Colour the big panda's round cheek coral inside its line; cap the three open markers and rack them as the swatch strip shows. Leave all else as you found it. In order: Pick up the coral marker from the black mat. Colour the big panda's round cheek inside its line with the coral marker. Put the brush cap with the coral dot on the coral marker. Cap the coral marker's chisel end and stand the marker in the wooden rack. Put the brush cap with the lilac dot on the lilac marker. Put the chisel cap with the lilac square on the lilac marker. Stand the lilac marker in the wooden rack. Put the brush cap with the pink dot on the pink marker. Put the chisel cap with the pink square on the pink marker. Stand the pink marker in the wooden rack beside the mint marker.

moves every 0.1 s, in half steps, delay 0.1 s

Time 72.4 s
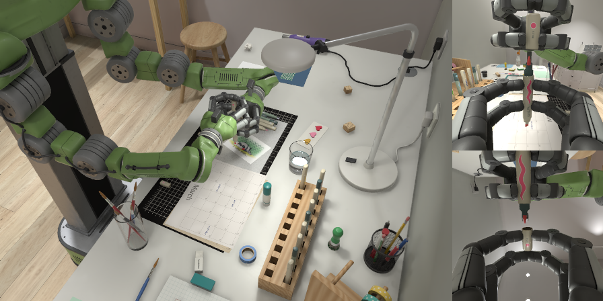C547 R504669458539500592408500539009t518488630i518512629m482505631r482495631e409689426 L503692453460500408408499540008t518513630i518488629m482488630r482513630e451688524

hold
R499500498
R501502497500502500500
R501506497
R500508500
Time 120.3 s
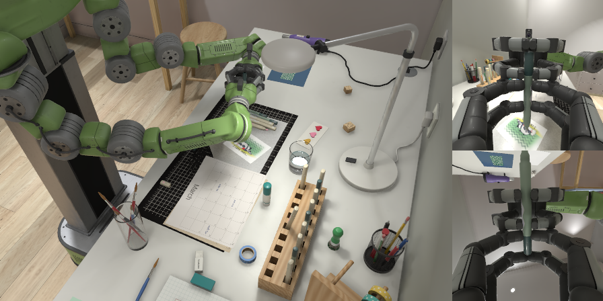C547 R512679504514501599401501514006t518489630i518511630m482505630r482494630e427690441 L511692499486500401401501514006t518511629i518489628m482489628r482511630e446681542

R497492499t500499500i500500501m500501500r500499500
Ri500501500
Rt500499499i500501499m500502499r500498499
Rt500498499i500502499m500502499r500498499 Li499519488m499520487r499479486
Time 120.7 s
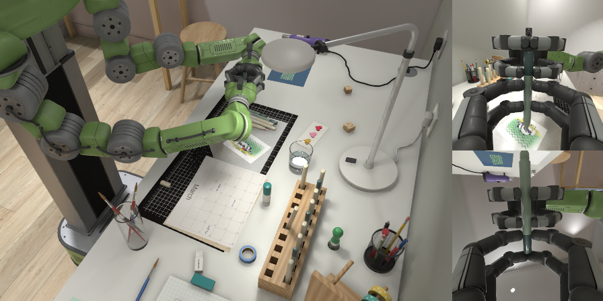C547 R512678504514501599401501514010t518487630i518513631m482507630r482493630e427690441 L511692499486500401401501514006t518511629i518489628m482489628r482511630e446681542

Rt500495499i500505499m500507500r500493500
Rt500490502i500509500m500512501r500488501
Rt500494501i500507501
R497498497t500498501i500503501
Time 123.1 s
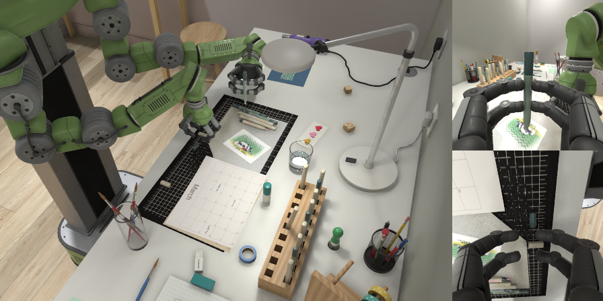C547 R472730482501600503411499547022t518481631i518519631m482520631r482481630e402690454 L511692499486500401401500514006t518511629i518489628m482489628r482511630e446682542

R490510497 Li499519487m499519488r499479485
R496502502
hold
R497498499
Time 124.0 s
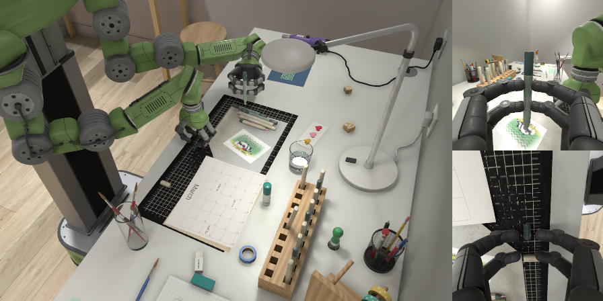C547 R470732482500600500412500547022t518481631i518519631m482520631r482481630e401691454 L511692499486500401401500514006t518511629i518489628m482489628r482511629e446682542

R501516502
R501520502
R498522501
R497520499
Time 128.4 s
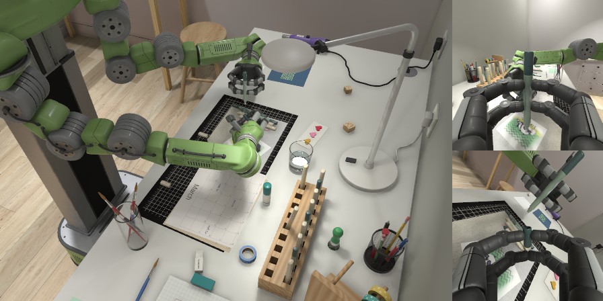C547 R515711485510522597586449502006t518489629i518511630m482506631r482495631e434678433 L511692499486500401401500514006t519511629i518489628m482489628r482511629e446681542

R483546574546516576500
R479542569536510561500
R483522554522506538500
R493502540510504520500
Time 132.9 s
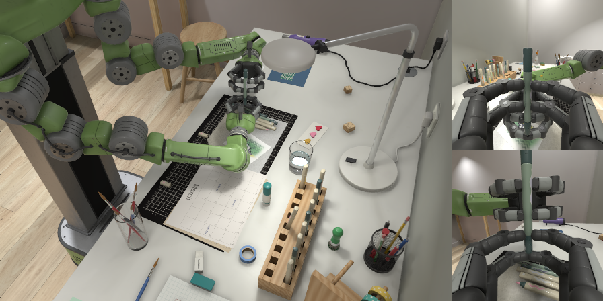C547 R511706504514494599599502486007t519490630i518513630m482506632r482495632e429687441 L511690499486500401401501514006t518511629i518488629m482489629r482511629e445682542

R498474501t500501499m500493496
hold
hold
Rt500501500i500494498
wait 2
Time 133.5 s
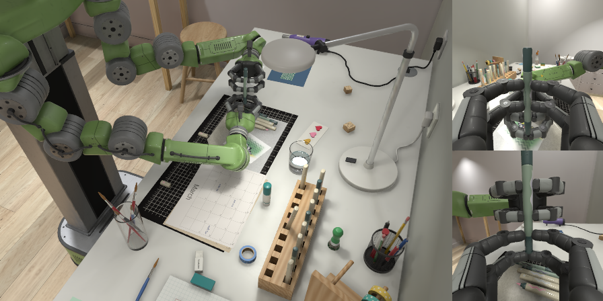C547 R511706504514494599599502486007t518490629i518513630m482506632r482495632e428686441 L511690499486500401401501514007t518511629i518488629m482490629r482512630e445682542

R500484500
R500492500e503506501 Le504504500
R501502502e503518501 Le504502500
R501512502e503524501 Le504502500
R499514503e503518501
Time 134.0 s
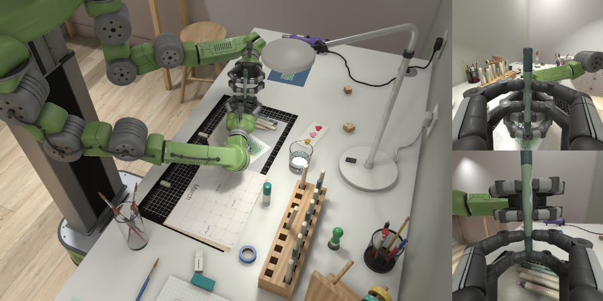C547 R512707504514493599599501486007t518490630i518512630m482506632r482495632e428690441 L511691499486500401401501514006t518511629i518488629m482489629r482511629e446681542

R496514502i500496499m500495497r500505497e503514501 Le502504499
R496512502498500501500t500501500i500499500m500498499r500502499e500512500 Le502500499
Rt500500499i500501500m500501500r500499500e500508500
Rt500499500i500502500m500501500r500499500
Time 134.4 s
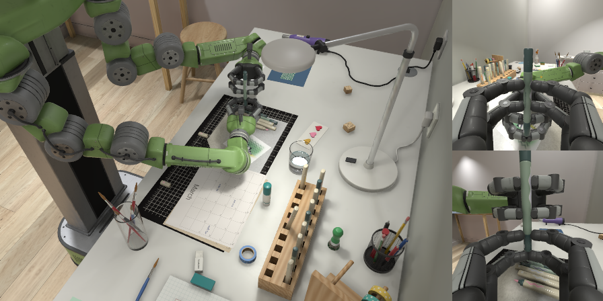C547 R512709504514494599599500486007t518489630i518512630m482507632r482494632e428693441 L511692499486501401401501514007t518511629i518488629m482489629r482511629e446682542

Rt500498500i500503500m500502500r500498500e500512500 Le502500499
R497500499t500498500i500503500m500502500r500498500
Rt500494500i500506500m500507499r500493499
Rt500490501i500508500m500513499r500487499
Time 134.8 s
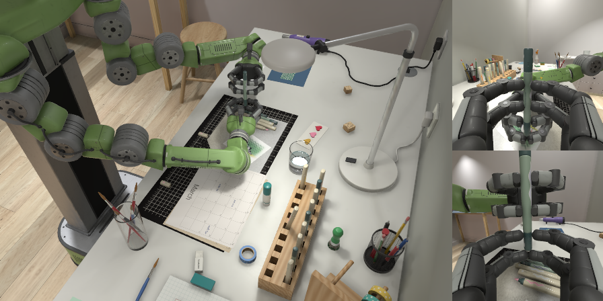C547 R512710504514494599599501486013t518486630i518515631m482509632r482492632e428694441 L511692499486500401401501514007t518511629i518488629m482489629r482511629e446682542

Rt500493501i500506500m500511499
R495498493t500498500i500502500m500507499r500492499
R494500485t500501500i500499500r500497499
R493500468
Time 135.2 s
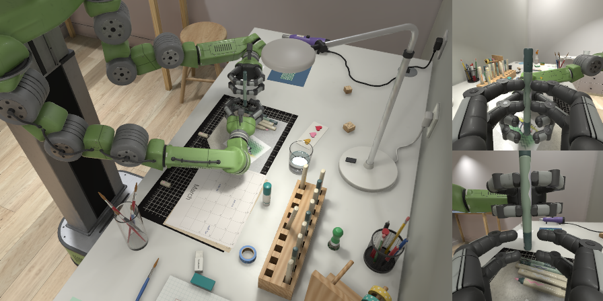C547 R511710503514494599599501486026t518479631i518521631m482520631r482480631e427695441 L511692499486500401401500514007t518511629i518488629m482489629r482511629e446682542

R490498454
R484486446497508503500
R481470443492518507500
R474448448487530510500e409526490
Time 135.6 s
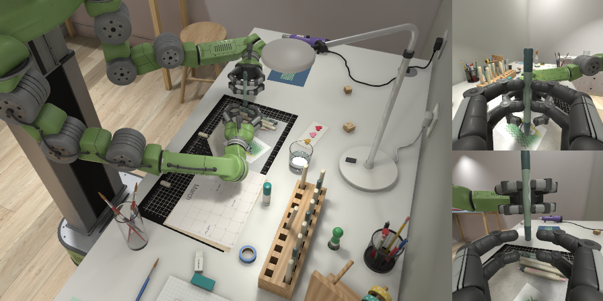C547 R510708493519496598598502481024t518480631i518520630m482520631r482480631e419697437 L511692499486500401401500514007t518511629i518488629m482489629r482511629e446682542

R470428454482540514500e396524499
R467416455481548517500e442508502 Le502508499
R464408450479554517500
R460404445479562517500 L499498492500498500500
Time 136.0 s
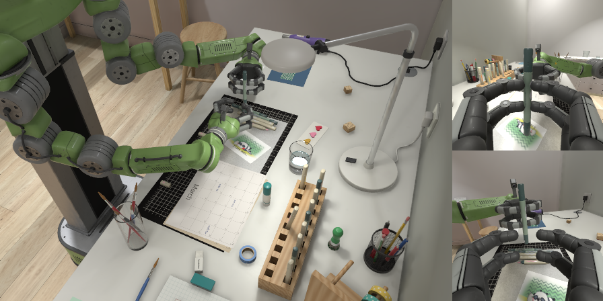C547 R505693482548514587587508451024t518480631i518520630m482520631r482480630e396700437 L511693499486500401401500514007t518511629i518488629m482489629r482511629e446682542

R458402439481562517500 L501494480500494500500e488518492
R456410436481562517500 L503490454500488500500e473540481
R457416433480564515500 L504484420500480500500e455552469
R455424428484558513500e494498507 L506478394497472499500e442558463
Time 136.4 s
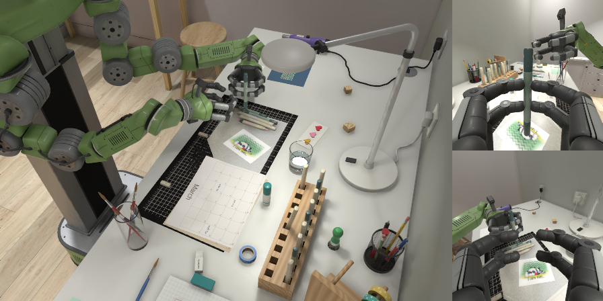C547 R497673468579533552553506415024t518480631i518520630m482520631r482480630e383695440 L512691491492500400400500508007t518511629i518488629m482489629r482511629e440690537

R453438422487550510500e503496503 L509476380497466499500e439562462
R461456432490536508500 L510480371497464499500e443556465
R471474451494520507500 L509486369497464499500e448536469
R484488472495508504500 L511494368497464499500
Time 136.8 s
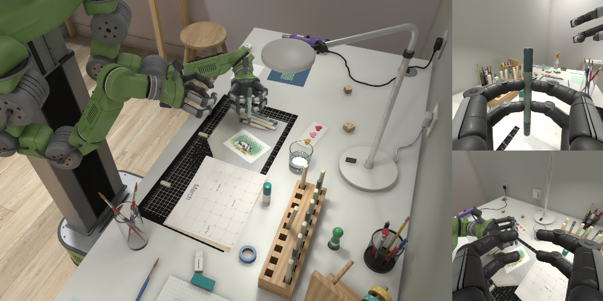C547 R488660451589541521522502403024t518480631i518520630m482520631r482480630e384695440 L515687464515499401401501484007t518511629i518488629m482489629r482511629e428700530

L512500370497464499500
L510504371497464499500
L511506368498464501500
R498500501 L511510368500464500500
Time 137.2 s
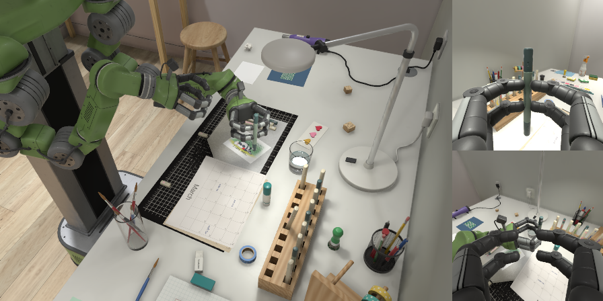C547 R487660449589542518520500402024t518480631i518520630m482520631r482480630e385694440 L519687436540497408408500460007t518511629i518488629m482489629r482511629e424701523

Re500502500 L511514368499464498500e516468444
Re542530498 L506516378497466499500e520448438
L505520396497472499500
L505524407500476500500
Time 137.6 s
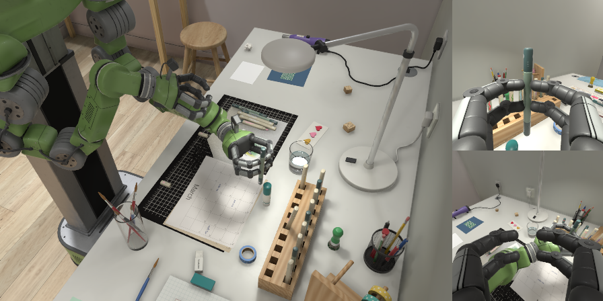C547 R487660449589542518520500402024t518480631i518520630m482520631r482480630e390698440 L522690409562496421421500438007t518511629i518488629m482489629r482511629e429693510

L506520404500476500500e533432411
L509528395500474500500
L518536397501476502500
L528532411501484502500
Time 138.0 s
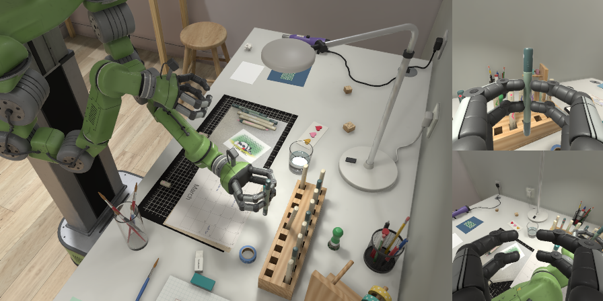C547 R487660449589542518520500402024t518480631i518520630m482520631r482480630e390698440 L525696387575495434434500425007t518511629i518488629m482489629r482511629e436685488

L530524431501492502500
L526514457
L518506482
hold
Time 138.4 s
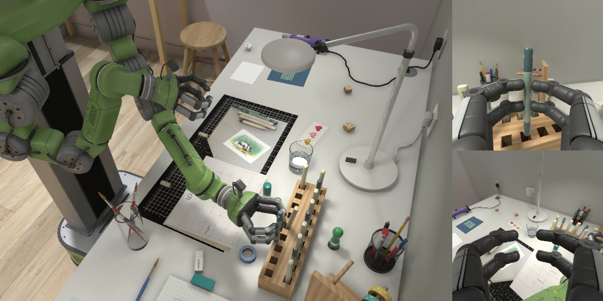C547 R487660448589542518520500402024t518480631i518520630m482520631r482480630e390698440 L532701374578495438438500421007t518511629i518488629m482489629r482511629e443684476

L501498502500500500500
Lt500487491r500480488
L498498501
hold
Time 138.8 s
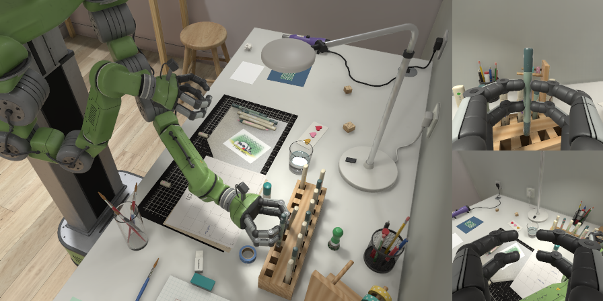C547 R487660449589542519520500402024t518480631i518520630m482520631r482480630e390698440 L532701374578495438438500421007t518511629i518488629m482489629r482511629e443684476

hold
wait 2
R500500504 L500498504
R500500506
L500496504
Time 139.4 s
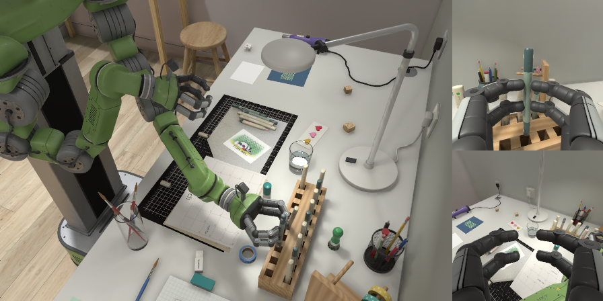C547 R487660449589542519520500402024t518480631i518520630m482520631r482480630e390698440 L532702374578496438438500421007t518511629i518488629m482489629r482511630e443684476

hold
hold
L497500503
L497502503499500498500t501488491i500518487m500518488r500481488
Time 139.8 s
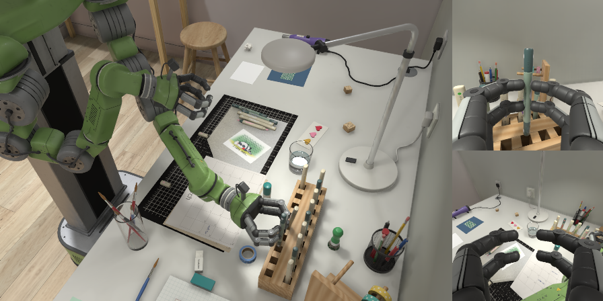C547 R487660449589542519520500402024t518480631i518520630m482520631r482480630e390698440 L532701374578496438438500421007t518511629i518488629m482489629r482511630e443684476

L497506503498500496500t501489492i500517489m500517489r500483490
L497508503496500495500t501490493i500516490m500516490r500484491
Re500500500 L495512504i500515490m500515491e497534503
L495512504498500496500t500491494m500514491r500485491
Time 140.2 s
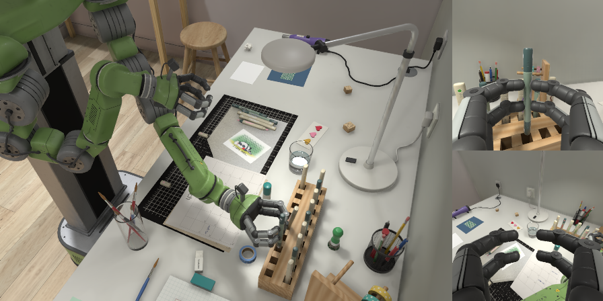C547 R487660449589542519520500402024t518480631i518520630m482520631r482480630e390698440 L532703374578493438438500421007t519511629i518488630m482489629r482512630e443689476

L497516503499500498500i500514491
L499520503
L499532503t500492494
L499538503m500514492r500486492
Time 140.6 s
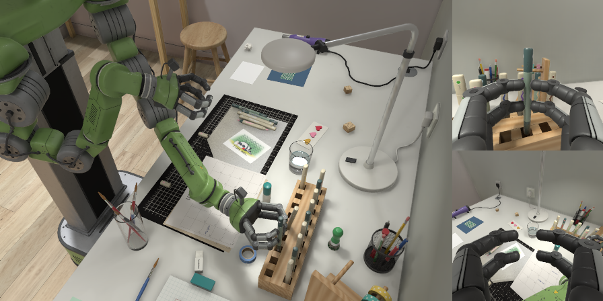C547 R487660449589542519520500402024t518480631i518520630m482520631r482480630e390698440 L532708375578492438438500421007t519511629i518488629m482489629r482511630e443693476

L499538503
L499534503i500513492m500513492
L499522503
L499512503
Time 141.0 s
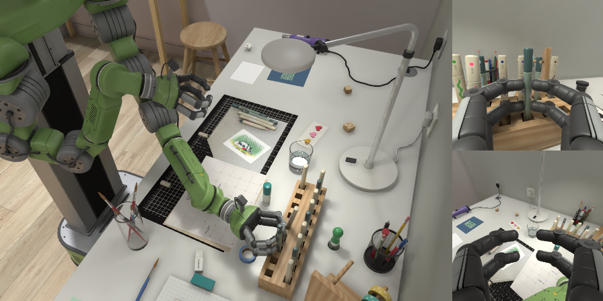C547 R487660449589542519520500402024t518480631i518520630m482520631r482480630e390698440 L532716375578492438438500421007t519511629i518488629m482489629r482512630e444695475

hold
L497502503
hold
hold
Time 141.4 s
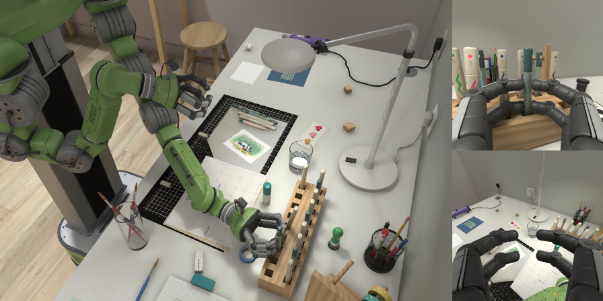C547 R487660449589542519520500402024t518480631i518520630m482520631r482480630e390698440 L532717375578492438438500421007t519511629i518488629m482489629r482512630e444695474

Lt500494496i500510494m500510494r500489494
Lt500498499i500504498m500504498r500496498
Lt500501500i500499500m500499500r500500501
Lt500502500r500501500
Lt500502500i500498500m500498500r500501500
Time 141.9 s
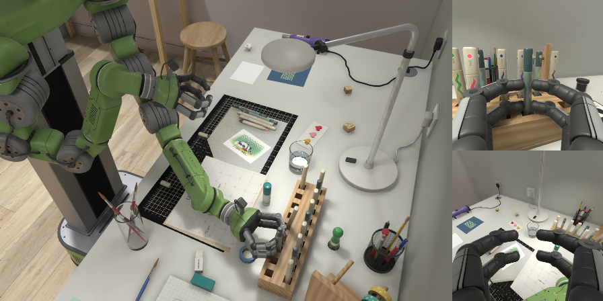C547 R487660449589542519520500402024t518480631i518520630m482520631r482480630e390698440 L532717375578492438438500421008t519512629i518488629m482488630r482513631e444695474

Lt500503500i500497500m500498500r500502499
Lt500506500i500494500m500493500r500507499
L496500506t500505501i500494501m500491501
L487500512t499504501m500491501r500505500
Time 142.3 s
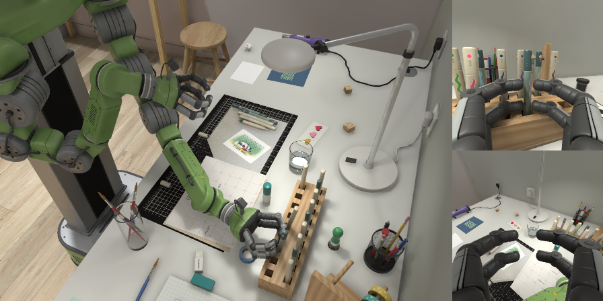C547 R487660449589542519520500402024t518480631i518520630m482520631r482480630e390698440 L532717375578492438438500421017t519517629i518484629m482485629r482517630e444695475

L478498520m500493501
L466492529
L456482535i500499500
L454464536t500501501m500501500
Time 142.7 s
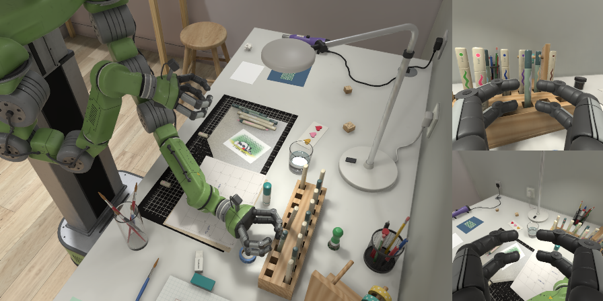C547 R487660449589542519520500402024t518480631i518520630m482520631r482480630e390698440 L526717379578492438438500422023t518520630i518481630m482477630r482520630e437700482

L458452535m500503500
L466448527
L474454521
L486468512
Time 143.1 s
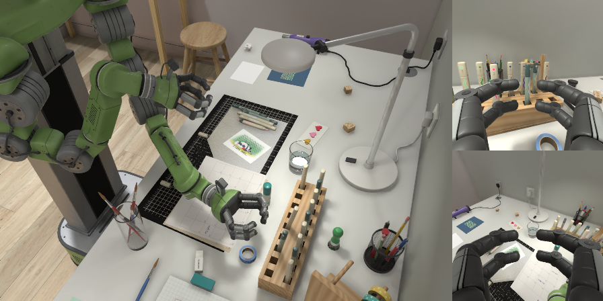C547 R487660449589542519521500402024t518480631i518520630m482520631r482480630e390698440 L518707386578492438438500422024t518521631i518480630m482479630r482520630e431697491

L493484505
L497492503
hold
hold
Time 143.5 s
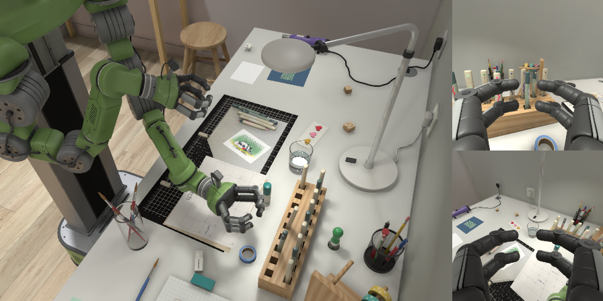C547 R487660449589542519520500402024t518480631i518520630m482520631r482480630e390698440 L517704387578492438438500421024t518521631i518480630m482479630r482520630e430697492

L498498501
hold
B494506500
B484517500
B474529500
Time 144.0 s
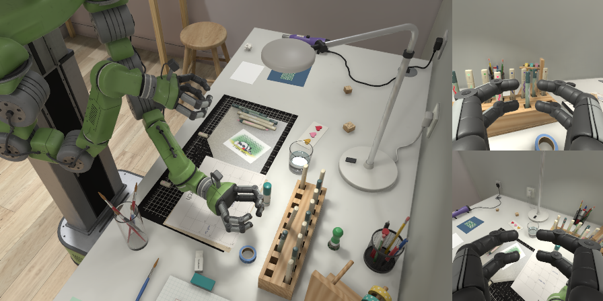C547 R486661451589542519520501402024t518480631i518520630m482520631r482480630e388698444 L516705389578492438438500421024t518521631i518480630m482479630r482520630e428697496

B467537500
B464540500
B464539500
B469534499
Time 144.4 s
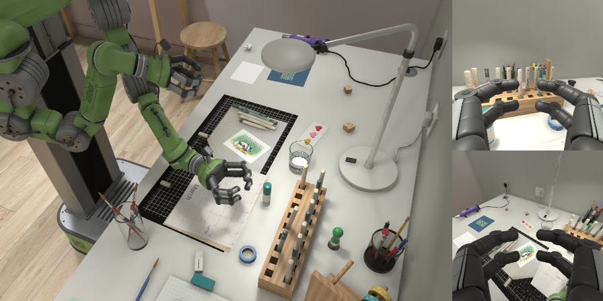C547 R478659476589542518520500402024t518480631i518520630m482520631r482480630e381698466 L508704413578491438438500421024t518521631i518480630m482479630r482520630e421697517

B477526499
B487515500
hold
hold
